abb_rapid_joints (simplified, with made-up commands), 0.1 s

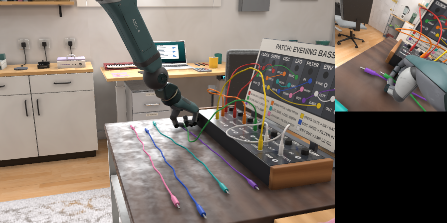R joints 5 64 88 -12 24, 708 -26 817, 10 23 -97, 92 -40 0, 0, tips 18 37 105, 19 55 108, 6 43 69. Torso joints 705. Camera -10 -821 1188, 61 75 -28, 78 -63 -1
MoveAbsJ [4.7,64.0,88.3,-11.9,23.8], v10, fine, tool0;
g_MoveTo 0.0;
Set_thumb [18.0,36.7,104.6];
Set_index [18.7,54.9,107.6];
Set_middle [6.5,43.4,68.6];
Set_torso [705.0];

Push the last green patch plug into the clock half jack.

MoveAbsJ [4.7,64.3,88.1,-11.9,23.7], v20, fine, tool0;
Set_thumb [19.9,52.4,96.4];
Set_index [22.8,39.8,97.3];
Set_middle [6.5,43.3,66.5];
